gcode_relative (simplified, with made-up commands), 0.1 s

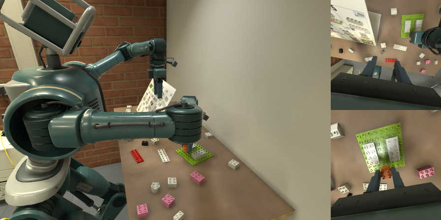R 489 -44 821, 1 0 -100, 28 -96 0, 30. L 397 102 1035, -1 0 -100, 0 -100 0, 49. Base. Camera 191 -659 1287, 28 88 -39, 95 -30 0

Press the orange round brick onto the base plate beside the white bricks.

T1 G91 G1 X0.0 Y0.0 Z0.0 A0.0 B0.0 C0.0 S20.3
